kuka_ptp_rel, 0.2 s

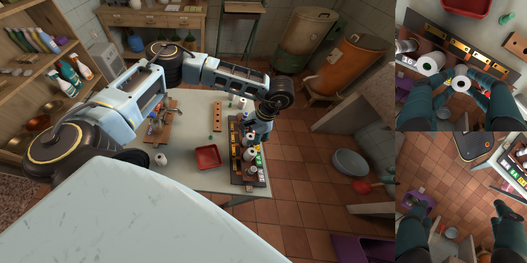R joints 111 77 -88 117 105 -107 -25, 388 -322 254, 0 0 -100, 38 93 0, 112, tips 19 -66 131, 19 66 131, -19 66 131, -19 -66 131. L joints 91 20 -97 94 -90 83 132, 452 21 89, 0 0 -100, 53 85 0, 21, tips 19 18 131, 19 -19 131, -19 -19 131, -19 19 132. Torso joints 707. Base. Head 35 57. Camera 111 38 544, 44 31 -84, 57 -82 0

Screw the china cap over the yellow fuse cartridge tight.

R: PTP_REL {A1 0.00, A2 0.05, A3 0.01, A4 0.02, A5 0.00, A6 0.00, A7 -0.03}
L: GRIP(2.6)
L: SET_thumb({thumb_x 0.0, thumb_y -4.4, thumb_z -2.9})
L: SET_index({index_x 0.0, index_y 15.4, index_z -4.8})
L: SET_middle({middle_x 0.0, middle_y 9.2, middle_z -4.6})
L: SET_ring({ring_x 0.0, ring_y -7.9, ring_z -4.6})
